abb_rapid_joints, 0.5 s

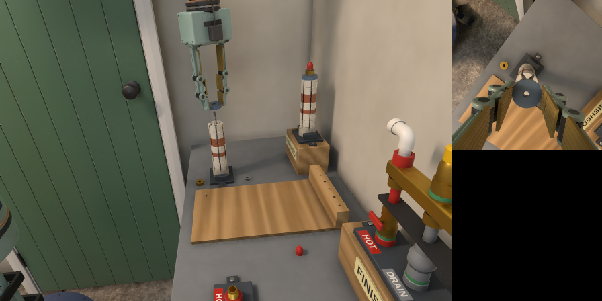R joints -20 39 109 1 32 -100, 716 255 274, 0 0 -100, 87 50 0, 46. Torso joints 220. Base. Camera 737 -580 534, 0 89 -46, 100 -5 -9
MoveAbsJ [-20.3,38.9,108.8,0.5,32.4,-100.3], vmax, fine, tool0;
g_MoveTo 46.1;
Set_torso [220.3];
Set_base [0.0,0.0,0.0];

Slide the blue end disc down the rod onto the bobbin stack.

MoveAbsJ [-20.2,41.3,109.3,0.6,29.5,-100.4], vmax, fine, tool0;
g_MoveTo 41.9;
Set_base [0.0,0.1,0.0];
